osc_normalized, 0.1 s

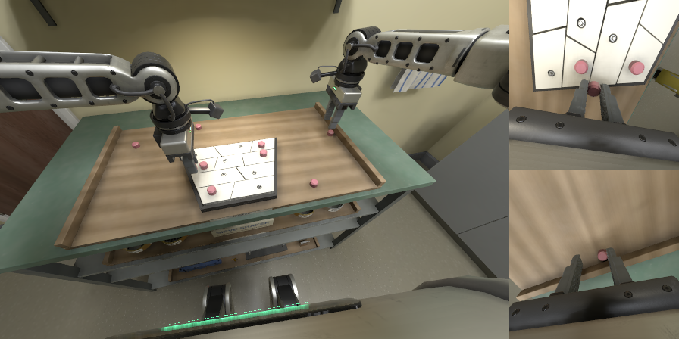R 558 -314 881, 0 1 -100, 100 -8 0, 40. L 414 113 886, 0 0 -100, -100 -8 0, 20. Base. Head -7 51. Camera 116 -9 1214, 62 -8 -78, -12 -99 0

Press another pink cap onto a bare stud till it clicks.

[0.016, -0.048, -0.051, -0.005, 0.004, 0.066, 0.28, -0.009, -0.124, -0.006, 0.000, 0.000, 0.000, 0.79, 0.000, 0.000, 0.000, 0.000, 0.000]
